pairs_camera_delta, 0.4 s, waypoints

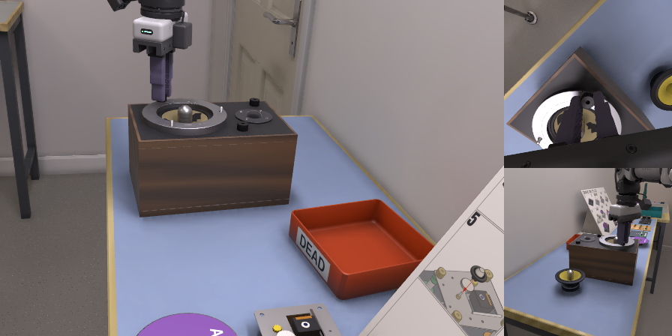R -148 -126 851, -8 89 44, 23 -41 88, 16. Base. Camera 433, 8 -89 -44

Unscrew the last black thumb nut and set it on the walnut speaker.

position x=+0 y=-2 z=-1 rotation rx=+4.5 ry=-49.5 rz=-24.5 grip=-7 | base forward=+0 left=+0 turn_left=+0.0
